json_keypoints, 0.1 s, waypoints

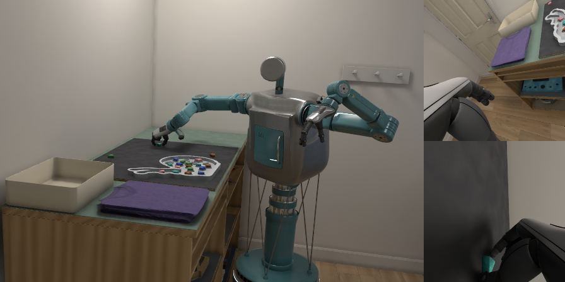R 446 -531 876, -31 -56 -77, 88 -48 -1, 17, tips 15 24 125, 15 69 126, 7 44 74. L 369 441 1080, 0 0 -100, -100 0 0, 96, tips 15 12 123, 21 -106 124, 4 -106 125. Base. Camera 1696 1480 1406, -61 -76 -21, -79 62 5
{"right": {"points": [482.8, -463.8, 968.5, 429.8, -521.7, 875.9, 462.3, -539.3, 875.7], "thumb": [15.0, 24.4, 124.7], "index": [15.1, 69.1, 125.5], "middle": [6.7, 43.5, 73.9]}, "left": {"points": [369.3, 440.8, 1199.6, 311.2, 440.8, 1079.6, 427.2, 440.8, 1079.6], "thumb": [15.2, 12.0, 123.1], "index": [21.2, -105.7, 124.2], "middle": [4.1, -106.2, 125.3]}, "base": [0.0, 0.0, 0.000]}

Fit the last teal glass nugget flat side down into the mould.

{"right": {"points": [482.7, -463.8, 968.6, 434.0, -524.0, 876.0, 457.9, -537.0, 875.8], "thumb": [15.0, 30.3, 124.7], "index": [15.1, 63.2, 125.5], "middle": [6.6, 43.5, 73.7]}, "left": {"points": [369.4, 440.9, 1199.5, 311.4, 440.9, 1079.5, 427.4, 440.9, 1079.5]}, "base": [-0.3, -0.2, 0.000]}
